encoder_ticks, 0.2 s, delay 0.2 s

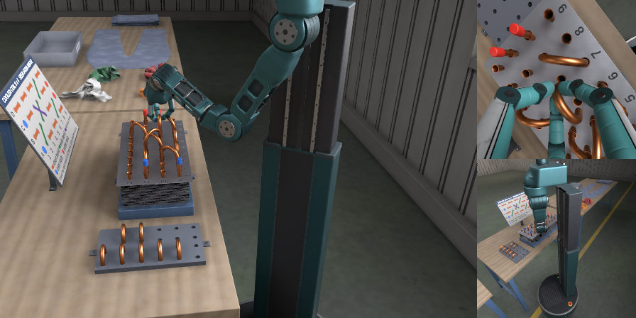R joints 96 23 97 -35 -68 -154, -73 -507 203, -32 -20 -93, 55 76 -35, 7, tips 0 -12 152, 10 6 152, -10 6 152. Torso joints 821. Base. Camera 1291 360 869, -82 -34 -46, -40 92 3
3137,2305,3149,1654,1270,294,7,0,-12,152,10,6,152,-10,6,152,821,0,0,2048

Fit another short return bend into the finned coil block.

3143,2301,3124,1652,1301,308,0,0,-3,147,-3,-2,144,2,-1,144,821,0,0,2048
